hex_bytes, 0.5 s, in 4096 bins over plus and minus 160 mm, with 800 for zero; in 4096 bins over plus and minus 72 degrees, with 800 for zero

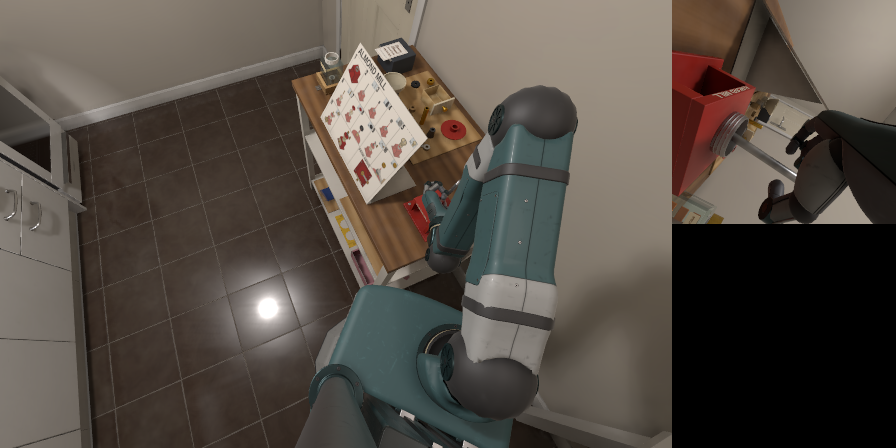R 323 720 424, 72 28 63, -64 -8 76, 24, tips 17 20 106, 17 74 108, 7 44 73. Base. Head 24 66. Camera 1725, 0 91 41, 100 0 0

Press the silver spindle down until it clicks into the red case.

7778317218599C2894BFB800800800800800800800805814800800800800800
